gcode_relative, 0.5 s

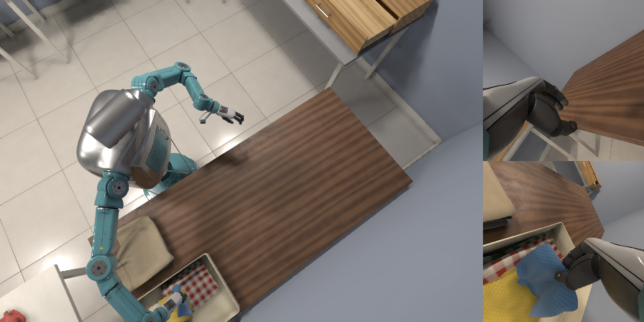R 384 -667 149, 14 -20 -97, 54 83 -9, 0, tips 17 42 122, 19 58 125, 5 55 124. L 488 244 189, 42 0 -91, -91 2 -42, 37, tips 15 -21 125, 21 -72 125, 4 -73 125. Base. Camera 616 -360 1487, -5 29 -96, 99 17 0

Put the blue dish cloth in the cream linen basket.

T1 G91 G1 X28.7 Y28.0 Z-27.6 A-7.7 B5.5 C-0.5 S0.0
T2 G91 G1 X0.0 Y0.0 Z0.0 A0.0 B0.0 C0.0 S36.9
